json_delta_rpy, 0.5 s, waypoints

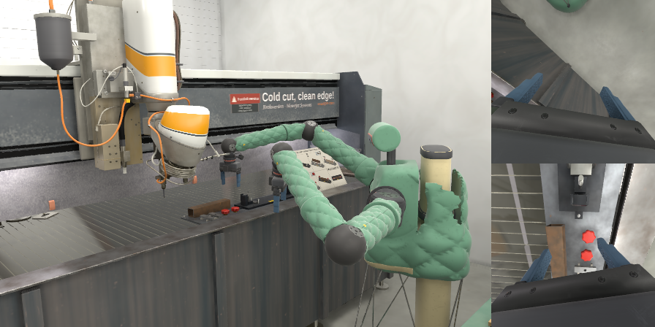R 881 -156 151, 2 -9 -100, -97 25 -4, 88. L 479 373 193, 10 -18 -98, 0 98 -18, 110. Base. Camera 89 1971 613, 31 -94 -15, -95 -31 -3

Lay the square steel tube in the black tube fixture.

{"right": {"position": {"x": 86.5, "y": 28.1, "z": -44.5}, "rotation": {"roll": 5.1, "pitch": 1.4, "yaw": -12.7}}, "left": {"position": {"x": -0.8, "y": -0.2, "z": 0.4}}, "base": {"forward": -0.1, "left": -0.1, "turn_left": 0.0}}
